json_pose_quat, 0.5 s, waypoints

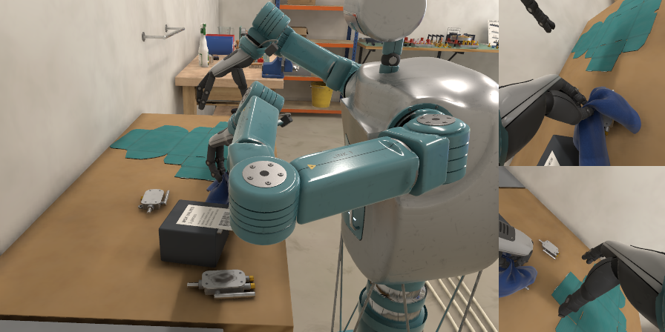R 456 -122 1075, 0 0 -100, 100 0 0, 96, tips 15 -12 123, 21 106 124, 4 106 125. L 446 15 944, 2 -1 -100, -77 64 -2, 1, tips 22 -41 124, 22 -61 127, 4 -54 124. Base. Camera 385 844 1331, 1 -92 -40, -100 -2 2
{"right": {"position": [0.456, -0.122, 1.075], "rotation": [0.000, -0.707, -0.707, 0.001], "gripper": 0.096, "thumb": [0.015, -0.012, 0.123], "index": [0.021, 0.106, 0.124], "middle": [0.004, 0.106, 0.125]}, "left": {"position": [0.446, 0.015, 0.944], "rotation": [0.005, -0.423, 0.906, -0.009], "gripper": 0.001, "thumb": [0.022, -0.041, 0.124], "index": [0.022, -0.061, 0.127], "middle": [0.004, -0.054, 0.124]}, "base": [0.000, 0.000, 0.000]}

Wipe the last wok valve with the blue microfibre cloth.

{"left": {"position": [0.446, 0.017, 0.968], "rotation": [0.005, -0.375, 0.927, -0.009], "gripper": 0.000, "thumb": [0.019, -0.070, 0.109], "index": [0.019, -0.034, 0.115], "middle": [0.005, -0.047, 0.121]}}
